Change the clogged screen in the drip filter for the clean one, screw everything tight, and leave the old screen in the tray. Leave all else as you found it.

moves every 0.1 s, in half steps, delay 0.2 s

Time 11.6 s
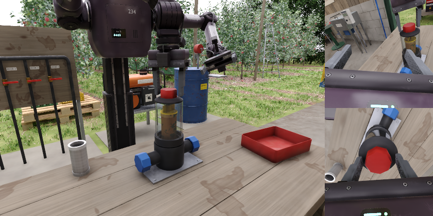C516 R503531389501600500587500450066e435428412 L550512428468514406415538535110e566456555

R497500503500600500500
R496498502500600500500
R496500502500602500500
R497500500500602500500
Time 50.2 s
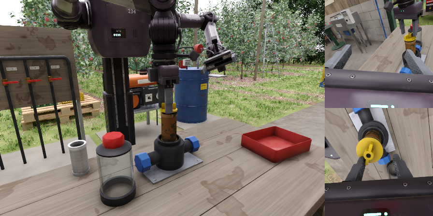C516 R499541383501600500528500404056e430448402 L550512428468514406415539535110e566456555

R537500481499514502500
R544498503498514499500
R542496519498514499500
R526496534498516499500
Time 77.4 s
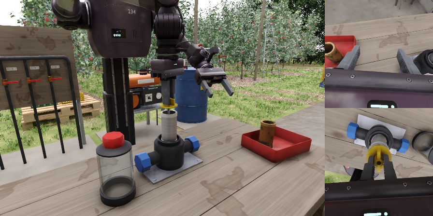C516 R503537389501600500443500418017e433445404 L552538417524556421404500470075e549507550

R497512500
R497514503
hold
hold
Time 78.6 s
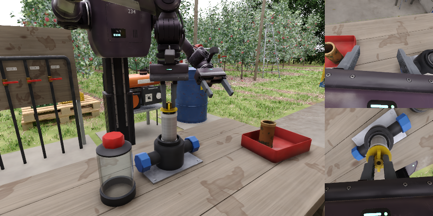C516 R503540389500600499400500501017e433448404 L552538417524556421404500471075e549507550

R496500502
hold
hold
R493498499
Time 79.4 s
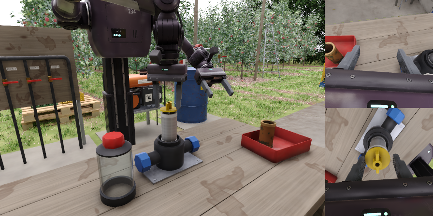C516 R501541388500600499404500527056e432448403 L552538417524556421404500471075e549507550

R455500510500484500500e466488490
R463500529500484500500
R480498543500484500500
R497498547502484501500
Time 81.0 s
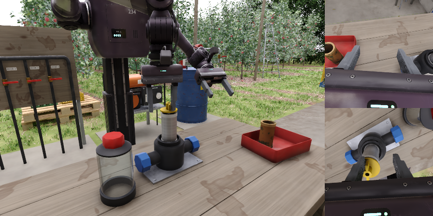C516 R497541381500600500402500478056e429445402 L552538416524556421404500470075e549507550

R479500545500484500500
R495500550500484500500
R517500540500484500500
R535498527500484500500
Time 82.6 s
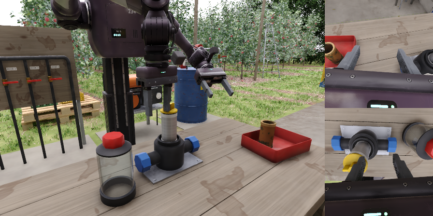C516 R494541379500600500426500433056e428441403 L552538416524556421404500471075e549507550

R521500538500484500500
R538500523500484500500e544500519
R549500504500484500500
R549498488500484500500
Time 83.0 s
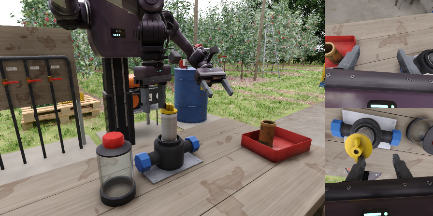C516 R493541387500600499434500425056e426439403 L552537417524556421404500471075e549507550

R530498489500490500500
hold
hold
hold
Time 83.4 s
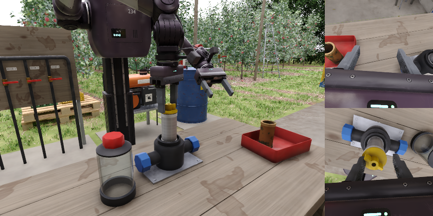C516 R503541387499600500443499418056e436440407 L552538417524556421404500470075e549507550

hold
hold
R507498479500492500500
R516498459500486500500
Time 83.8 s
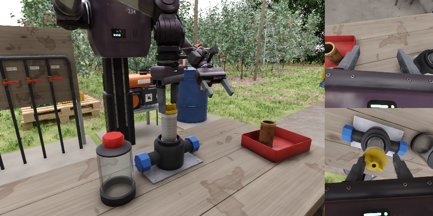C516 R503541387500600500443499418056e436440407 L552537417524556421404500471075e549507550

R505500453500484500500e519528505
R485500459498484499500e495526491
R460500472498484499500e474510481
R450498492500484500500
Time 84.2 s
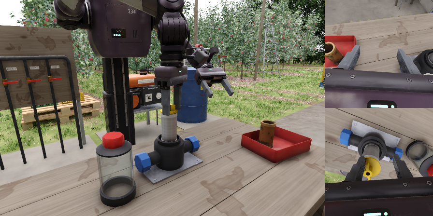C516 R505541380499600500450500413056e440443409 L552538417524556421404500470075e549507550

R450498513500484500500
R460498532500484500500
R480500543500484500500
R501500545500484500500
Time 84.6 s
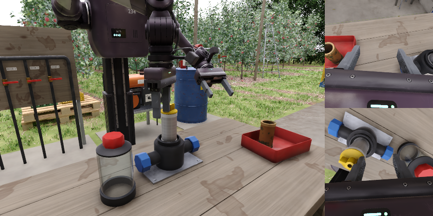C516 R496542377500600499461499408056e431442404 L552538416524556421404500471075e549507550

R523500538502482501500
R542500527502482501500
R552500509500484500500
R552500491501484498500
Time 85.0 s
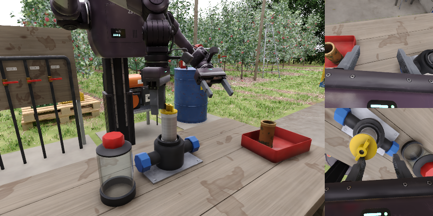C516 R495542384500600499472499404055e430440404 L552538417524556421404500471075e549507550

R538498479501486498500
R518498478498490499500
R494498501e501516496
R478498526
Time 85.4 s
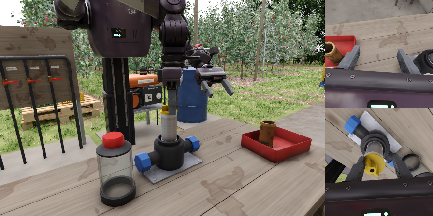C516 R507542384500600500486500401056e441443409 L552538417524556421404500470075e549507550

R470498533500500500500
R474498528
R486498517
hold
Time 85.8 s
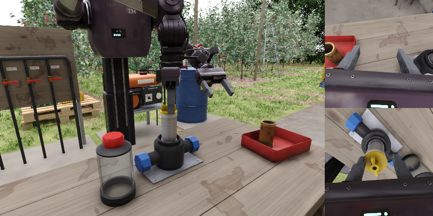C516 R505542387500600499488499401056e437443407 L552538416524556421404500471075e549507550

hold
R496500502500500500460
R496500502500500500460
R496498502500500500460
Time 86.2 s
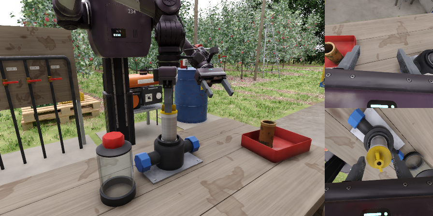C516 R503542389500600499488499401056e436442406 L552538417524556421404500471075e549507550

hold
R496498502500500500460
R497498500500500500471
hold
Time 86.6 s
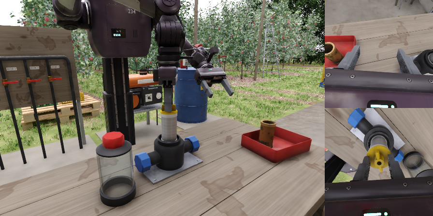C516 R503542389499600499488499401029e436442406 L552538417524556421404500471075e549507550

hold
hold
hold
R496498502501506498500
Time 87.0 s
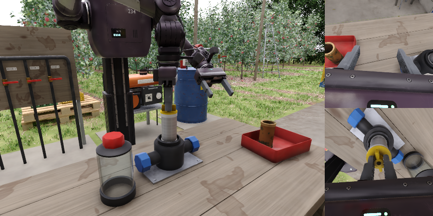C516 R503542389499600499488499401018e436442406 L552538417524556421404500471075e549507550

R496500502500536500500
R496500502498566499500
R496500502498578499500
R496500502500580500500
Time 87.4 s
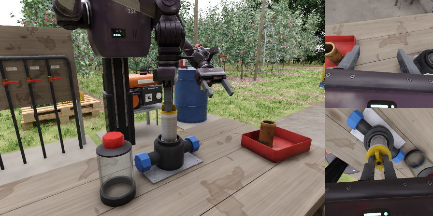C516 R503542389499600500476500403017e435443406 L552538417524556421404500471075e549507550

R497500503498572499500
R497498503498560499500
R497498503500546500500
R499500502500532500500
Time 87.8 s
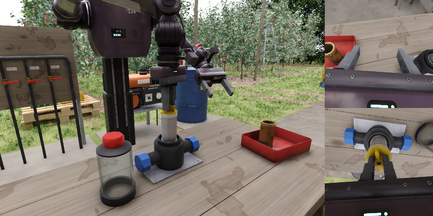C516 R503542389500600500426500432017e434448404 L552538417524556421404500471075e549507550

R497500500500518500500
hold
hold
R497500500500502500539
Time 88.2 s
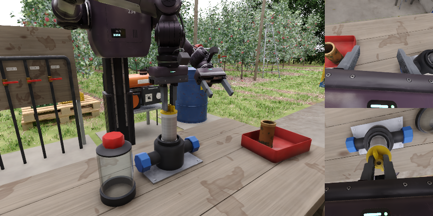C516 R503542389500600500412500452017e434450404 L552537417524556421404500471075e549507550

hold
hold
hold
R497498503
hold
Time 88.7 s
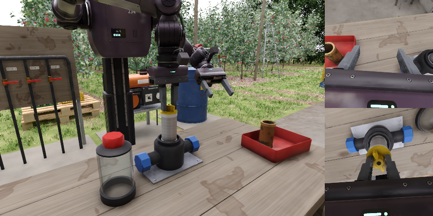C516 R503542389500600500412500453032e434450404 L552538417524556421404500471075e549507550

R496492502498498499519
R496472499498490499500e502466507
R493450496500480500500e501446511
R479440485500470500500
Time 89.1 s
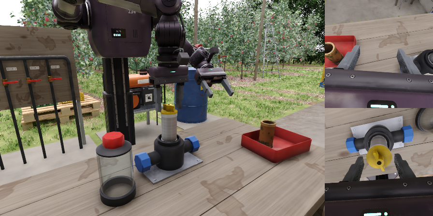C516 R503542389500600500412500453062e433450403 L552538417524556421404500471075e549507550

R460444470500466500500
R446468453502464501500
R437494445502464501500
R435506441500464500500
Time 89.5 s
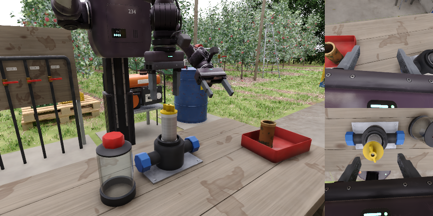C516 R499530386500600499423499436075e429438404 L552538417524556421404500471075e549507550

R435506441500464500500
R433504442500464500500
R435506444500464500500
R435508444500464500500
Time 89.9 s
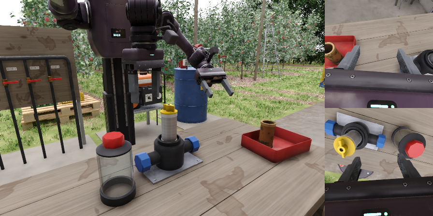C516 R485530372499600500444499417075e420436401 L552538416524556421404500471075e549507550

R438510443500466500500e476514491
R449518455500470500500e479528488
R466526472500476500500e490532490
R482518488500486500500e499522494
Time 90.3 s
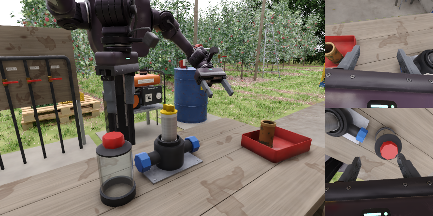C516 R472532359500600500469500405075e413436399 L552538417524556421404500471075e549507550

hold
hold
hold
R499500502
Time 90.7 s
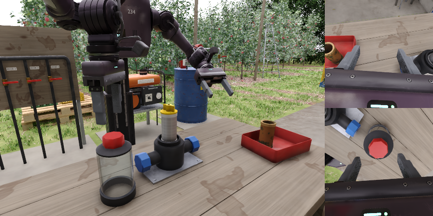C516 R467536355500600500481500402075e410441398 L552538416524556421404500471075e549507550

hold
R499512502
R499532502498498499500
R499550502
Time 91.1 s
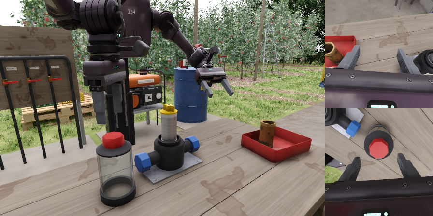C516 R467536355500600500480500402075e411441398 L552538417524556421404500471075e549507550

R497558503500498500500e514548493
R499554502e511550493
R499544502500498500500e513534497
R499526502
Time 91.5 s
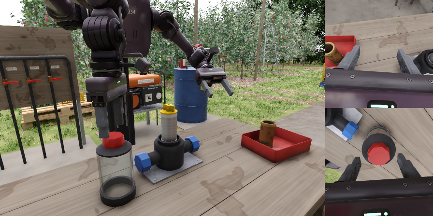C516 R468546355500600500482500402075e412447397 L552538417524556421404500471075e549507550

R497510503
hold
hold
hold
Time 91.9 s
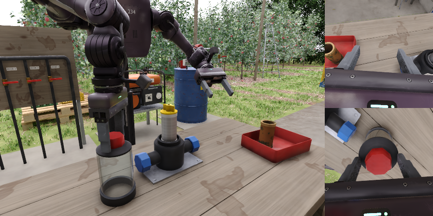C516 R468553355500600500483500402075e413452396 L552538416524556421404500471075e549507550

R497498500500500500460
R499498502500500500460
R497498503500500500460
hold
hold
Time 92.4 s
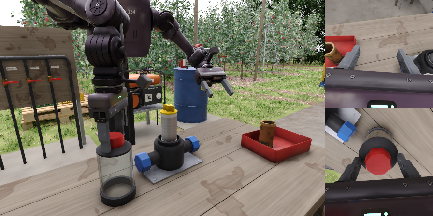C516 R468553355500600500483500402075e413452396 L552538417524556421404500471075e549507550

R499498502498500499460
R499498502498500499460
R499498502500500500490
R497490500500496500490
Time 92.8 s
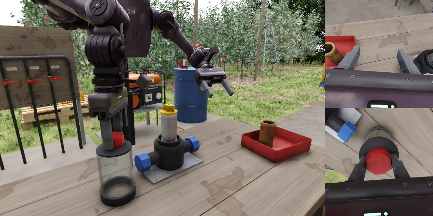C516 R468553355500600500483500402049e413451396 L552538417524556421404500471075e549507550

R497472500500492500490
R497450503500484500500
R496430505500478500500
R499414504500472500500
